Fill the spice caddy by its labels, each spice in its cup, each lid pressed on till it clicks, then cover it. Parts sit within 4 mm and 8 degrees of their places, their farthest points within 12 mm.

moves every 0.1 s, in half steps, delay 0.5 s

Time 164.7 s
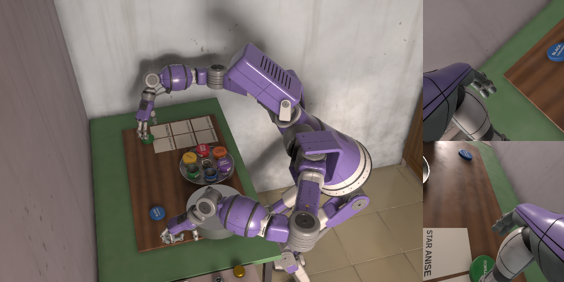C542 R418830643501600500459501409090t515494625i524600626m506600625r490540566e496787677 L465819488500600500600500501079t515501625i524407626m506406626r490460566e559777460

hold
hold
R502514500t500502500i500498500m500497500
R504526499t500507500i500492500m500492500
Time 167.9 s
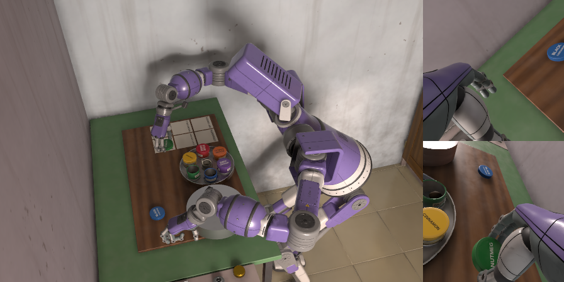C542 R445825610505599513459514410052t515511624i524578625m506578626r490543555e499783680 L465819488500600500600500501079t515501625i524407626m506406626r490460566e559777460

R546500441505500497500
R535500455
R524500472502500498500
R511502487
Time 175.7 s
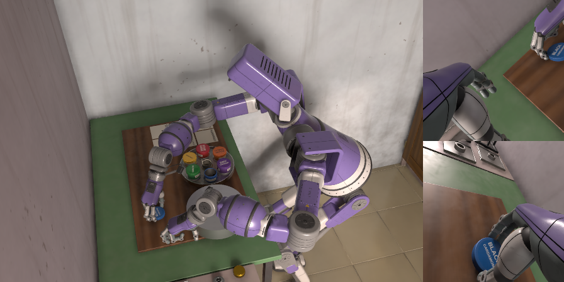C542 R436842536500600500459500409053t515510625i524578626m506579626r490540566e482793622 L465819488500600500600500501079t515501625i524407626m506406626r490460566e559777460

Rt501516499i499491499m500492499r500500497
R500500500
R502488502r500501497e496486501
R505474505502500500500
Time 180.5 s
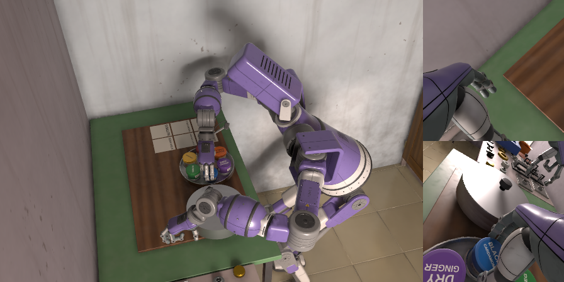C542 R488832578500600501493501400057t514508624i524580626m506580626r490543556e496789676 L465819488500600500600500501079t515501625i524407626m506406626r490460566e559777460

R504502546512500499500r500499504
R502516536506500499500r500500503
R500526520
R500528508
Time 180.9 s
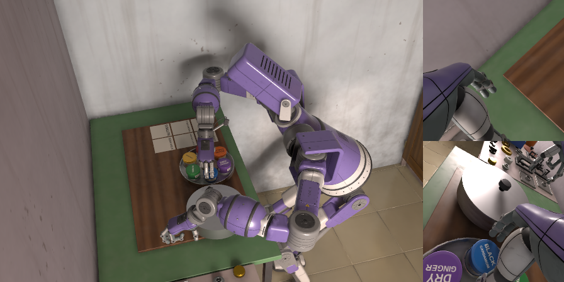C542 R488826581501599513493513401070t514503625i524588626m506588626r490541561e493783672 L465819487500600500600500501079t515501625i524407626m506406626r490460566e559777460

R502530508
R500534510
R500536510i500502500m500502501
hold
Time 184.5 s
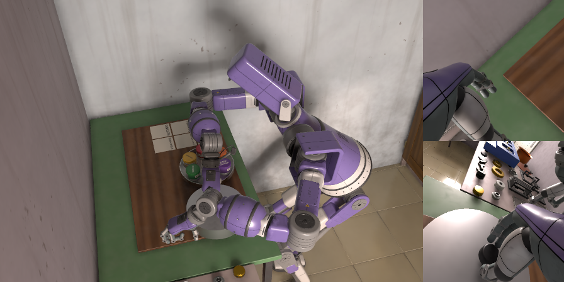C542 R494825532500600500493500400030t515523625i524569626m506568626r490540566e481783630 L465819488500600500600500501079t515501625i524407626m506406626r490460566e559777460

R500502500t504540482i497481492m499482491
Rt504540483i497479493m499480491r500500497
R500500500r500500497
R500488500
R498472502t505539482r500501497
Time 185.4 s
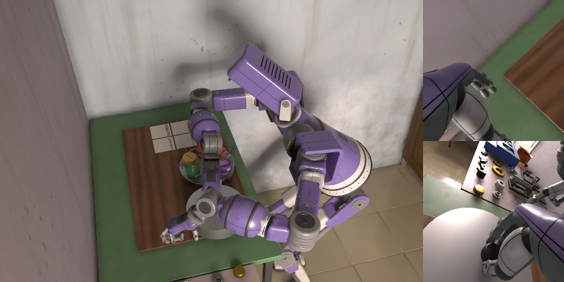C542 R494825532500600500493500400024t515526624i523565626m504565625r490540561e481783630 L465819488500600500600500501079t515501625i524407626m506406626r490460566e559777460

R490452582e509478576
R487482597t504538483r500501499e515500593
R484498604e521514604
R484500604e529514602
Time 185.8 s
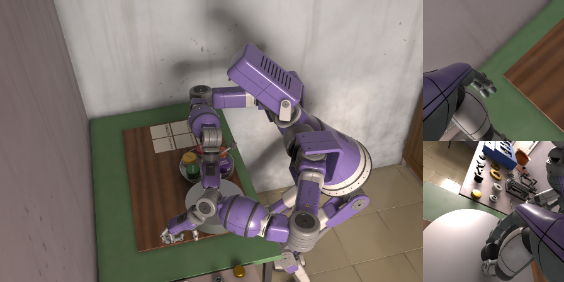C542 R493814535500600500493500400024t515526624i523565626m504566625r490541558e481776633 L465819487500600500600500501079t515501625i524407626m506406626r490460566e559777460

R484502604e537512602
R484500604
R484504604
R484506604t503538484
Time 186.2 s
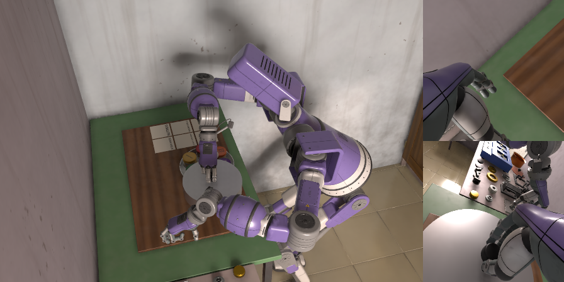C542 R490805555500600500493500400024t515526624i523566626m504566625r490543556e484774652 L465819488500600500600500501079t515501625i524407626m506406626r490460566e559777460

R486510591
R489512578
R492510555
R494508536
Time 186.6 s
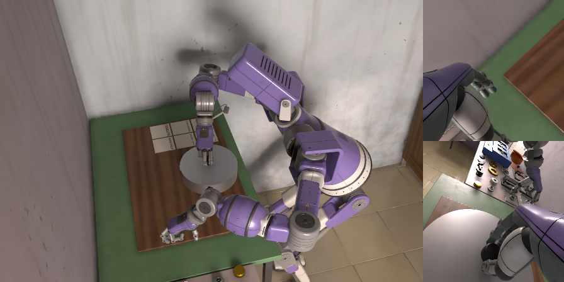C542 R487806578500600500493500400024t515526624i523566626m504566625r490543556e494778673 L465819488500600500600500501079t515501625i524407626m506406626r490460566e559777460

R496504517t503537484i498479492
hold
hold
hold
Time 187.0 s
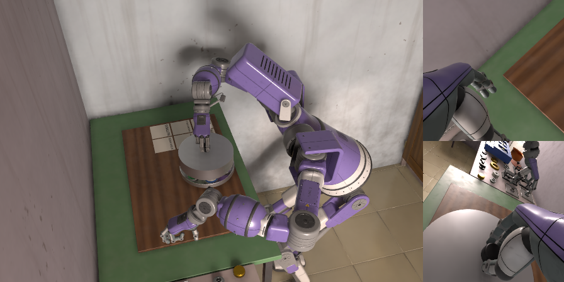C542 R484808594500600500493500400024t515526624i523565626m504566625r490543556e504781687 L465819488500600500600500501079t515501625i524407626m506406626r490460566e559777460

R502518500500502498500
R502538500497502495500
R502548500e510514510
R500544500
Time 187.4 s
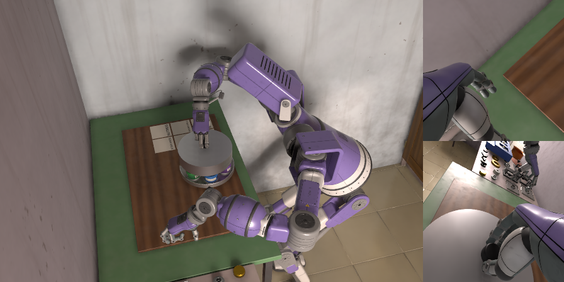C542 R484809597500600500493500400024t514526624i523565626m504566625r490543556e506781688 L465819488500600500600500501079t515501625i524407626m506406626r490460566e559777460

R500532500
R500522500t502536484
R500516502
R500514500
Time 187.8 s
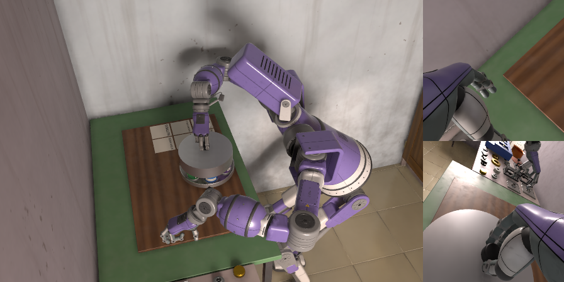C542 R484814597502600499492499400024t514526624i524565626m504566625r490543556e507783689 L465819488500600500600500501079t515501625i524407626m506406626r490460566e559777460

R500512500t504538484
R500512500
hold
hold
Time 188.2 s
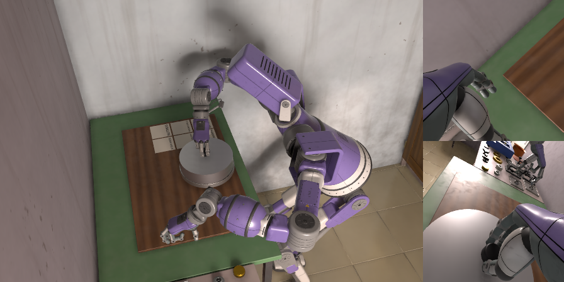C542 R484821597502600499492499400024t513526624i524565625m504566625r490543556e508785690 L465819488500600500600500501079t515501625i524407626m506406626r490460566e559777460

R500500500
hold
R500502500t504530490i498485495m501484494
Rt501510498i499495499m501494499
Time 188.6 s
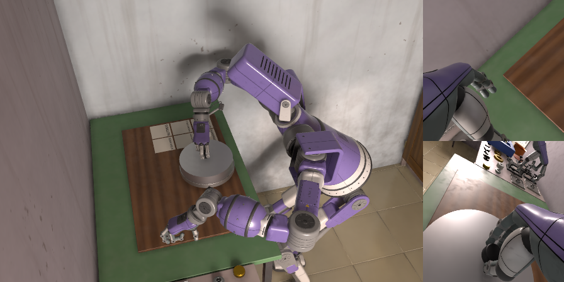C542 R484824597502600499492499400024t512526624i524564625m504566625r490543556e508786690 L465819488500600500600500501079t515501625i524407626m506406626r490460566e559777460

R500504500t500499500i500501500m500501500
Rt500499500i500501500
R500498500t500499500i500502500m499502500
R500482500t500499500i500502500m500502500
R500462502t500496500i500506500m500505500r500499501
R500440508t501492500i500511500m501510500r500499505
R497424515t502488500i500514500m501514500r500499505
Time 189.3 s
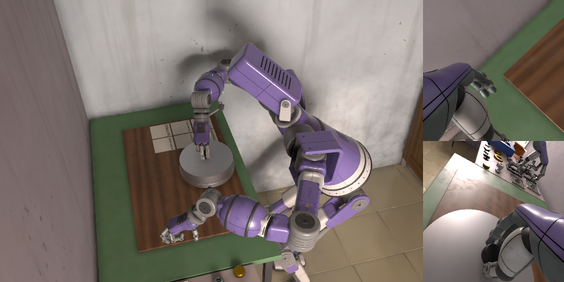C542 R484824597502600499492499400029t512523624i524566626m504567626r490543556e509786690 L465819488500600500600500501079t515501625i524407626m506406626r490460566e559777460

R494432530i500511500m502511500r500499506
R492448545r500499505
R492474545t501498500e528488523
R491492535r500499502e525488519
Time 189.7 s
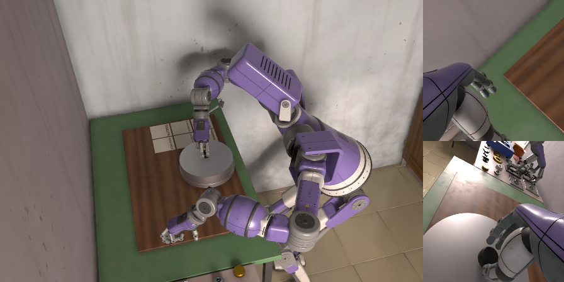C542 R484814598502600499492499400043t513517624i524575626m504576626r490542559e508784690 L465819488500600500600500501079t515501625i524407626m506406626r490460566e559777460

R496500519e515494511
R499500506e505502505
hold
hold
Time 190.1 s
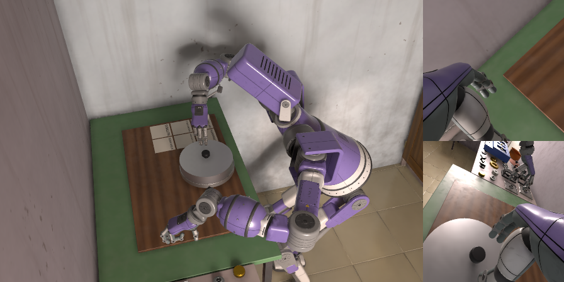C542 R483805605502600498492499400059t514510624i524583626m506584626r490541565e512780693 L465819488500600500600500501079t515501625i524407626m506406626r490460566e559777460

hold
hold
hold
hold
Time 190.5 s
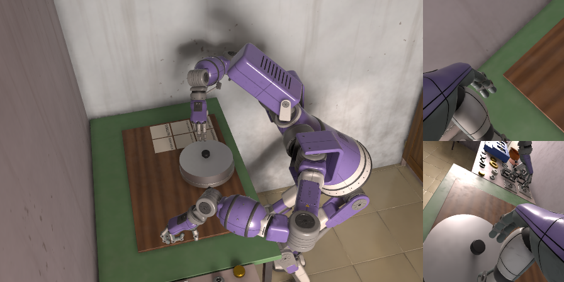C542 R482805608502600499492499400059t515509624i524583626m506584626r490540566e514780695 L465819487500600500600500501079t515501625i524407626m506406626r490460566e559777460

hold
hold
hold
hold
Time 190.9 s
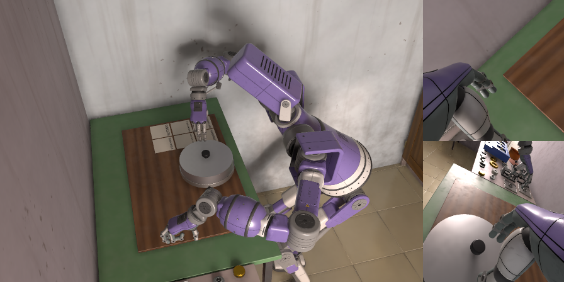C542 R482805608502600499492499400059t515509624i524583626m506584626r490540566e514780694 L465819488500600500600500501079t515501625i524407626m506406626r490460566e559777460

hold
hold
hold
hold
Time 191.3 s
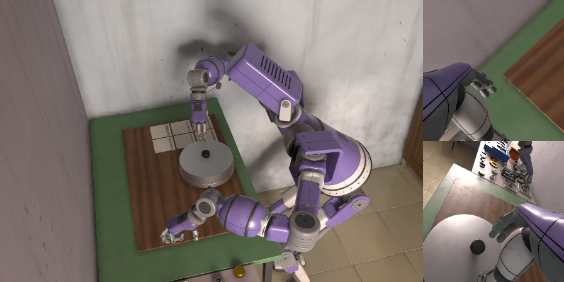C542 R482805608502600499492499400059t515509624i524583626m506584626r490540566e514780694 L465819488500600500600500501079t515501625i524407626m506406626r490460566e559777460

done
